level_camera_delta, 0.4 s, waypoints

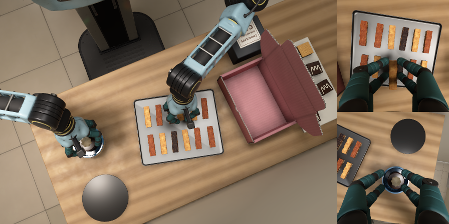R -228 936 35, 19 94 -28, -83 -1 -56, 34, tips 19 -25 131, 19 25 131, -19 25 131, -19 -26 131. L 47 990 125, 1 97 -26, -97 -6 -25, 15, tips 19 16 131, 19 -16 131, -19 -16 132, -19 17 132. Base. Camera 1060, 1 99 13, 100 -1 0

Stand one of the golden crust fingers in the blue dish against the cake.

R550474542493429499486t500506500i500491499m500492499r500508499 L474475499527479524501t500500500i500499500m500501500r500498499 B500500500
